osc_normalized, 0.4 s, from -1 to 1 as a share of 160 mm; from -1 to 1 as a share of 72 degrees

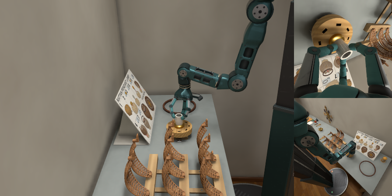R 359 220 110, -14 57 -81, -22 78 59, 36, tips 0 -26 152, 23 13 152, -23 13 152. Base. Camera -406 1245 855, 62 -65 -44, -74 -67 -7

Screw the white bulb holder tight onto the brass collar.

[-0.020, 0.006, 0.004, -0.002, 0.004, -0.648, 0.72, 0.000, 0.021, -0.008, -0.026, -0.013, -0.013, 0.025, -0.012, -0.019, 0.000, 0.000, 0.000]
